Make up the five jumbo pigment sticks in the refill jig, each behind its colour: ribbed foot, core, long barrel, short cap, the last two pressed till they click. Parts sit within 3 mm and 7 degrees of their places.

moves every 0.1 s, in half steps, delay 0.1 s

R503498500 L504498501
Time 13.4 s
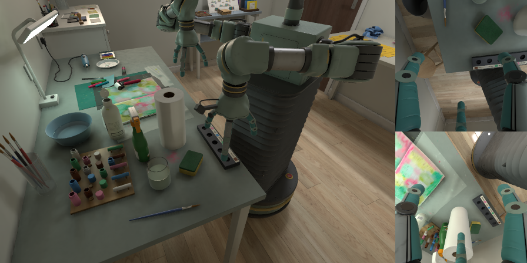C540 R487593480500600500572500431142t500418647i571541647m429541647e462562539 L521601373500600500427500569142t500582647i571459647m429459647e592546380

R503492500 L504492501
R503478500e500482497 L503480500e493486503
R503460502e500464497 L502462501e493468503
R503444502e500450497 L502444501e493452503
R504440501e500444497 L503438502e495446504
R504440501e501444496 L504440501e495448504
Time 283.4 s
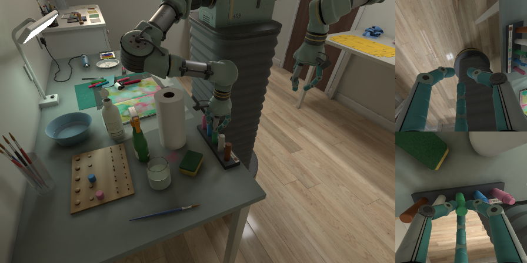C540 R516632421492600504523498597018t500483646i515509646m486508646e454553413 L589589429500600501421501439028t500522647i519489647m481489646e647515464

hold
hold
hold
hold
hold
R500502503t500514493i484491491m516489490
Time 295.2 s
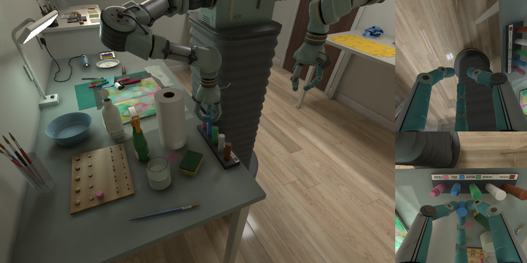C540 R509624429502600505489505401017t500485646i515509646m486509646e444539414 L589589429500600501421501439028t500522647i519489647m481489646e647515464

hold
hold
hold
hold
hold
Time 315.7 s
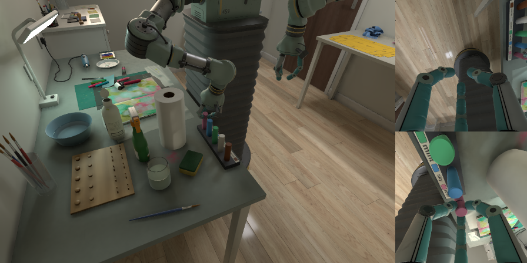C540 R506631442477593529409469527018t500484646i514508646m485509646e455548427 L580589449500600501421501439028t500522647i519489647m481489646e638515485

R499500512502500501500
R497496515488500496500
R494496515473500490500
R495496514465500487500
R496496512463500486500
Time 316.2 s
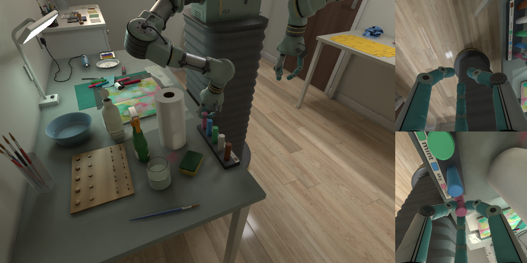C540 R506632444479595522408473529018t500484646i514508646m485509646e454549427 L580589449500600501421500439028t500522647i519489647m481489646e638515485

R500498507471500489500
R500500503479500492500
hold
R500500503
hold
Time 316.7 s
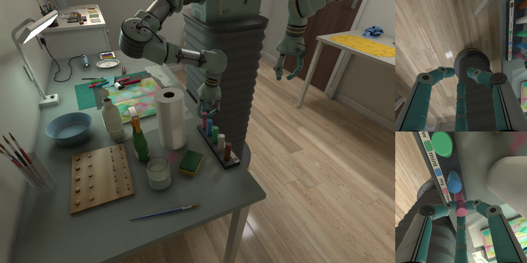C540 R506632444486599504407485533018t500484646i514508646m485509646e450549429 L580589449500600501421501439028t500522647i519489647m481489646e638515485

hold
hold
hold
hold
R502504501t500516491i482490490m518488489
R502510501t500525485i471484480m529483479
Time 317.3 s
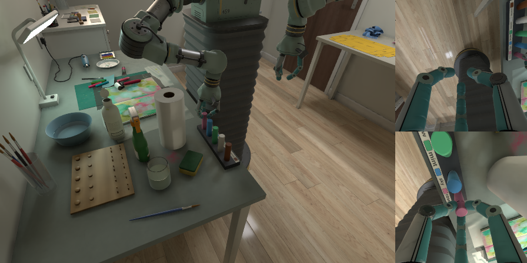C540 R506632444486599504407485532018t500484646i514508646m485509646e450549429 L580589449500600501421501439028t500522647i519489647m481489646e638515485

R500514503t500528482i467481475m532480474
R499518504t500529480i465479470m536478469
R498522503t500531478i463477465m538477464
R498526503500500500500i462476463
Rm538477465
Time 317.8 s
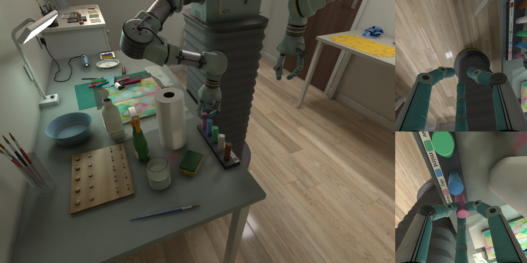C540 R506634444486599504407485533015t500487644i513510645m485510645e450550429 L580589449500600501421500439028t500522647i519489647m481489646e638515485

hold
hold
R495514504
R495504504
R495498504
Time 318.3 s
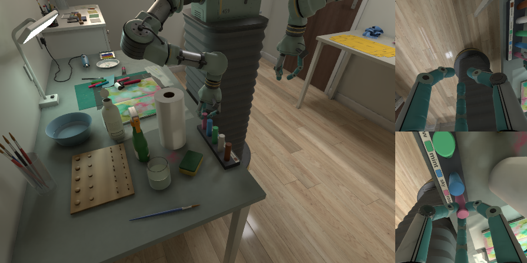C540 R506634444486599504407485533015t500487644i513510645m486510645e450550429 L580589449500600501421500439028t500522647i519489647m481489646e638515485

R496492502t500523485i469480475m531481476
R498492503t500508496i488493494m512493494
Rt500500499i500501500m500501500
Rt500499500i501502500m499501500
Rt500498499i502502499m498501499
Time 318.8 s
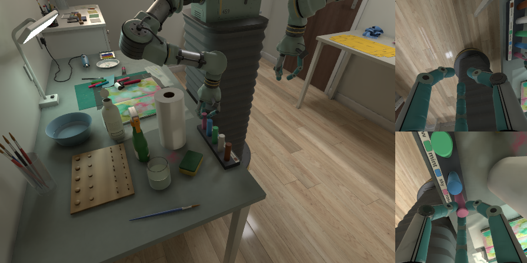C540 R506633444486599504407485533019t500485645i515510647m484511646e450550429 L580589449500600501421501439028t500522647i519489647m481489646e638515485

R500496503t500497499i502502499m497501499
Rt500491501i507503500m493503500
Rt500491502
Rt500493502m496501501
Ri503500500
